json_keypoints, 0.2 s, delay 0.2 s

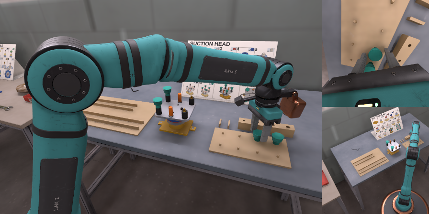R 684 -391 860, 0 0 -100, 72 69 0, 52. Camera 60 -453 1315, 68 53 -51, 58 -81 -8
{"arm": {"points": [684.6, -391.4, 980.4, 658.1, -416.0, 860.4, 710.2, -366.5, 860.3]}}

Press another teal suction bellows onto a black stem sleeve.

{"arm": {"points": [684.4, -390.9, 980.3, 672.4, -401.6, 860.3, 695.5, -379.7, 860.3]}}
